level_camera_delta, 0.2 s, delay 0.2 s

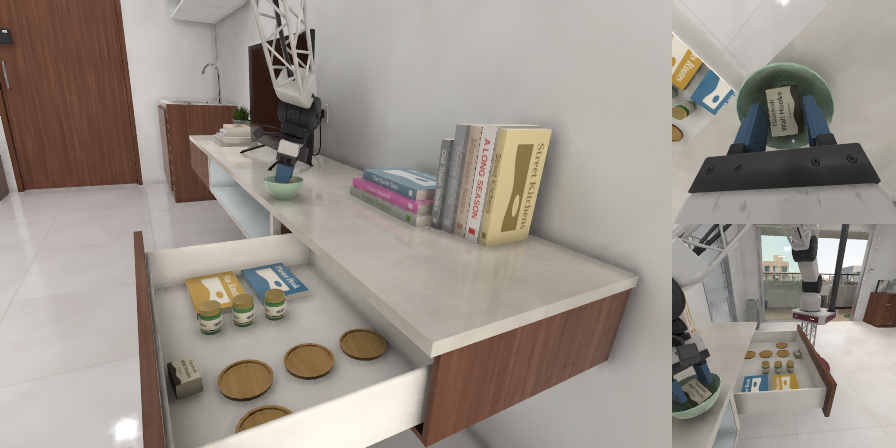R -137 231 1062, -23 97 2, 5 -1 100, 45. Camera 465, 2 33 94, 100 -5 0

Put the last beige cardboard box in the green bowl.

R497458467516502489504
